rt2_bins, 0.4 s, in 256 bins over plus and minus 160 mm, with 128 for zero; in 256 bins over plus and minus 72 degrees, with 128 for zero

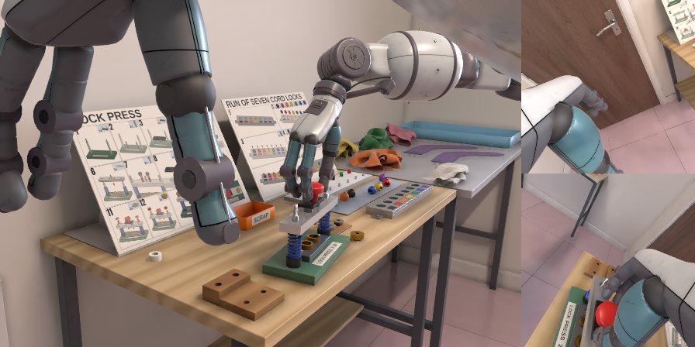R 710 -180 149, 1 -1 -100, 22 98 0, 46, tips 22 25 153, 33 92 155, 9 91 154. L 598 428 306, 0 0 -100, -100 0 0, 119, tips 22 14 152, 30 -130 154, 6 -130 154. Base. Camera 396 625 387, 45 -86 -24, -88 -47 2

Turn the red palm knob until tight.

0 129 127 129 128 128 198 174 128 128 128 128 119 128 128 121 128 128 128 128 128 128 128 0 128 128 128 128 128 128 128 128 128 128 128 128
